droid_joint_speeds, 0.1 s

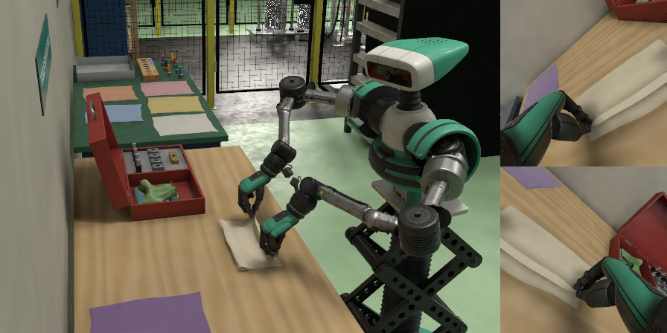R joints 101 48 -110 119 -136 66 -94, 495 -115 44, 0 0 -100, 100 0 0, 0, tips 16 41 125, 26 49 125, 6 49 125, -10 43 56, -22 42 51. L joints 75 51 -81 119 38 -75 72, 497 121 43, 0 -1 -100, -100 1 0, 0, tips 14 -39 125, 22 -47 125, 8 -49 124, -10 -43 56, -22 -42 51. Torso joints 234. Base. Camera 955 1486 951, -25 -88 -41, -96 26 2

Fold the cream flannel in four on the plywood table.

[-0.09, -0.01, -0.05, 0.01, -0.14, -0.02, 0.09, 1.00, 0.000, 0.000, 0.000, 0.000, 0.000, 0.000, 0.000, 0.000, 0.000, 0.000, 0.000, 0.000, 0.000, 0.000, 0.000, -0.10, 0.03, -0.04, 0.01, -0.12, 0.06, 0.05, 1.00, 0.000, 0.000, 0.000, 0.000, 0.000, 0.000, 0.000, 0.000, 0.000, 0.000, 0.000, 0.000, 0.000, 0.000, 0.000, 0.000, 0.000, 0.000, 0.00]
